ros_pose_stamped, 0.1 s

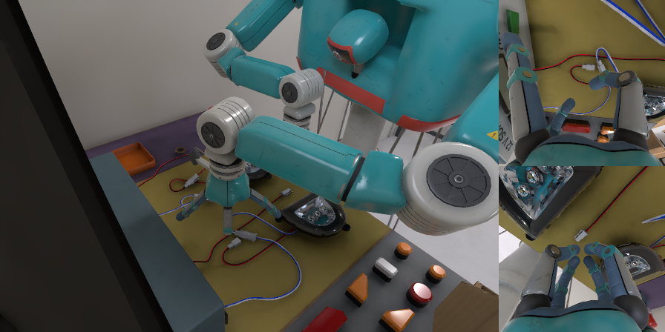R 254 11 949, 0 0 -100, 23 -97 0, 12, tips 0 -13 123, 14 0 124, 0 13 123, -13 0 123. L 463 98 964, 0 0 -100, -43 -90 0, 33, tips 0 23 111, 92 0 112, 0 -24 111, -96 0 108. Base. Camera 621 440 1403, -39 -67 -63, -88 48 3
right_pose: {position: {x: 0.2543, y: 0.0111, z: 0.9486}, orientation: {x: -0.993, y: -0.118, z: 0.001, w: 0.001}}
right_gripper: {position: 0.0123}
right_thumb: {thumb_x: 0.0000, thumb_y: -0.0129, thumb_z: 0.1231}
right_index: {index_x: 0.0138, index_y: 0.0000, index_z: 0.1235}
right_middle: {middle_x: 0.0000, middle_y: 0.0128, middle_z: 0.1232}
right_ring: {ring_x: -0.0134, ring_y: 0.0000, ring_z: 0.1230}
left_pose: {position: {x: 0.4633, y: 0.0977, z: 0.9645}, orientation: {x: 0.975, y: -0.223, z: 0.002, w: 0.002}}
left_gripper: {position: 0.0331}
left_thumb: {thumb_x: 0.0000, thumb_y: 0.0229, thumb_z: 0.1111}
left_index: {index_x: 0.0923, index_y: 0.0000, index_z: 0.1120}
left_middle: {middle_x: 0.0000, middle_y: -0.0235, middle_z: 0.1109}
left_ring: {ring_x: -0.0960, ring_y: 0.0000, ring_z: 0.1084}
base: {forward: 0.0000, left: 0.0000, turn_left: 0.000}

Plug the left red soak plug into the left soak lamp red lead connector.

right_pose: {position: {x: 0.2536, y: 0.0095, z: 0.9513}, orientation: {x: -0.996, y: -0.088, z: 0.001, w: 0.001}}
right_gripper: {position: 0.0126}
right_thumb: {thumb_x: 0.0000, thumb_y: -0.0128, thumb_z: 0.1223}
right_index: {index_x: 0.0134, index_y: 0.0000, index_z: 0.1234}
right_middle: {middle_x: 0.0000, middle_y: 0.0134, middle_z: 0.1236}
right_ring: {ring_x: -0.0133, ring_y: 0.0000, ring_z: 0.1225}
left_pose: {position: {x: 0.4633, y: 0.0978, z: 0.9644}, orientation: {x: 0.975, y: -0.223, z: 0.002, w: 0.002}}
left_gripper: {position: 0.0335}
left_thumb: {thumb_x: 0.0000, thumb_y: 0.0233, thumb_z: 0.1116}
left_index: {index_x: 0.0962, index_y: 0.0000, index_z: 0.1081}
left_middle: {middle_x: 0.0000, middle_y: -0.0236, middle_z: 0.1108}
left_ring: {ring_x: -0.0957, ring_y: 0.0000, ring_z: 0.1087}
base: {forward: -0.0001, left: 0.0000, turn_left: 0.000}
